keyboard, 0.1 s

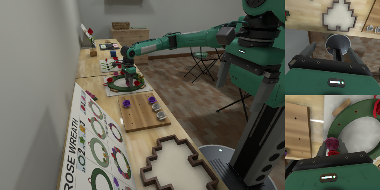R -85 462 931, -1 100 0, -57 0 82, 39. L 237 194 339, 0 100 0, -22 0 98, 110. Camera 520, 0 51 86, 100 -1 0

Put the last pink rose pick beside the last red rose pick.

R> f3 x5
